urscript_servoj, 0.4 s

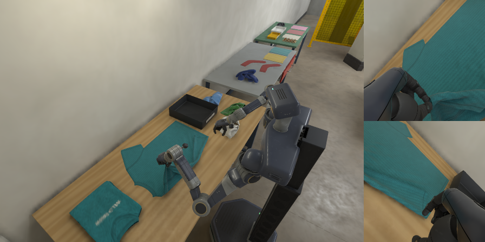R joints 66 96 -102 131 52 -59 68, 403 -181 953, 0 0 -100, 98 18 0, 26, tips 15 19 124, 15 75 126, 7 44 74, -10 40 66, -21 39 59. L joints 48 51 -46 95 43 -93 1, 538 276 965, -7 1 -100, -97 23 7, 0, tips 16 -41 122, 16 -54 124, 7 -45 63, -10 -43 56, -22 -42 51. Torso joints 571. Base. Camera 11 873 1987, 44 -63 -64, -82 -57 0
servoj([1.1475, 1.6703, -1.7745, 2.2802, 0.9047, -1.0274, 1.1852]) # right
rq_move(187) # right
set_thumb([0.015, 0.019, 0.124]) # right
set_index([0.015, 0.075, 0.126]) # right
set_middle([0.007, 0.044, 0.074]) # right
set_ring([-0.010, 0.040, 0.066]) # right
set_little([-0.021, 0.039, 0.059]) # right
servoj([0.8367, 0.8908, -0.8029, 1.6548, 0.7507, -1.6237, 0.0239]) # left
rq_move(255) # left
set_thumb([0.016, -0.041, 0.122]) # left
set_index([0.016, -0.054, 0.124]) # left
set_middle([0.007, -0.045, 0.063]) # left
set_ring([-0.010, -0.043, 0.056]) # left
set_little([-0.022, -0.042, 0.051]) # left
set_torso([0.571])
set_base([0.000, 0.000, 0.0000])

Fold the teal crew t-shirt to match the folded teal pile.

set_thumb([0.016, 0.019, 0.124]) # right
set_little([-0.021, 0.039, 0.060]) # right
servoj([0.7253, 0.9610, -0.7956, 1.4124, 0.7589, -1.5217, -0.0474]) # left
set_thumb([0.020, -0.073, 0.104]) # left
set_index([0.024, -0.022, 0.104]) # left
set_little([-0.021, -0.041, 0.052]) # left
set_base([0.000, 0.000, -0.0001])
